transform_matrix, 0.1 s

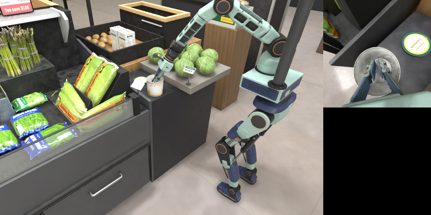R 552 411 867, 26 46 -85, 86 -50 -1, 12. Camera -410 1216 1584, 60 -55 -58, -67 -74 0
matrix: 0.428 0.865 0.264 0.552 0.729 -0.502 0.465 0.411 0.534 -0.007 -0.845 0.867; gripper: 0.012

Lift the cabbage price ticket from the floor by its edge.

matrix: 0.428 0.865 0.263 0.552 0.730 -0.502 0.464 0.411 0.533 -0.007 -0.846 0.868
